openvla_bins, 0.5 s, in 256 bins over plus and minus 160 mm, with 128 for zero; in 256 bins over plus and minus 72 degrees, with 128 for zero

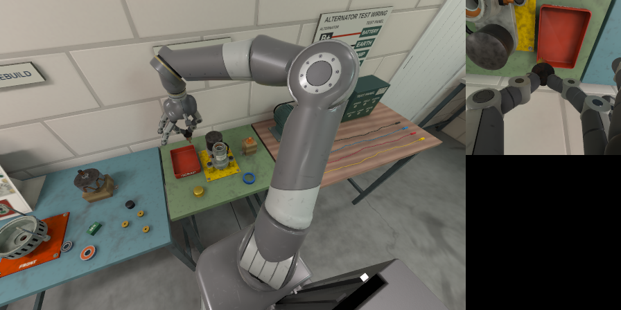R -191 -106 736, -6 50 86, -92 30 -24, 7, tips 0 -17 175, 30 98 175, 0 14 177, -30 101 174. Camera 722, 0 -64 -76

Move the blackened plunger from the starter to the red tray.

90 159 180 137 125 131 0 128 128 128 128 128 128 128 128 128 128 128 128
